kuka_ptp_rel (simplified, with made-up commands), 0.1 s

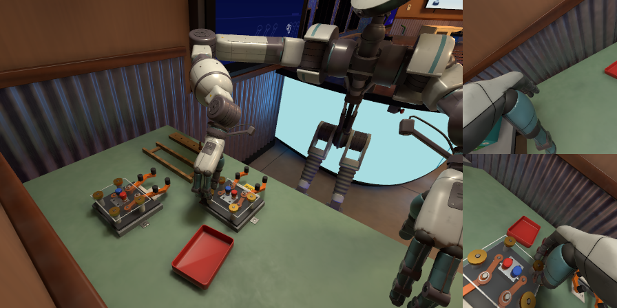R joints 118 61 -110 113 50 -51 65, 731 -264 83, 4 1 -100, 100 9 4, 26, tips 21 34 153, 34 80 155, 9 80 155. L joints 84 40 -42 102 46 -93 39, 810 219 241, 1 -1 -100, -100 0 -1, 119, tips 21 14 152, 30 -130 154, 6 -130 154. Torso joints 481. Base. Camera 1167 80 600, -70 -43 -56, -55 84 4

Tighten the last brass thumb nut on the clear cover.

R: GRIP(7.9)
R: SET_thumb({thumb_x -0.2, thumb_y 2.5, thumb_z 0.1})
R: SET_index({index_x 0.0, index_y 1.4, index_z 0.1})
R: SET_middle({middle_x 0.0, middle_y -1.7, middle_z 0.0})
